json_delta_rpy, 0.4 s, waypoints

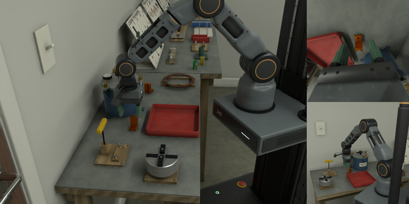R 526 -119 90, -1 0 -100, 86 -51 -1, 56. Base. Camera 783 845 679, -30 -82 -48, -93 36 -4

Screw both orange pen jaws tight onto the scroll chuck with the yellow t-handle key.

{"arm": {"position": {"x": 1.7, "y": -1.8, "z": -6.4}, "rotation": {"roll": 0.0, "pitch": -0.5, "yaw": -3.4}}, "base": {"forward": 0.3, "left": 0.0, "turn_left": -0.1}}
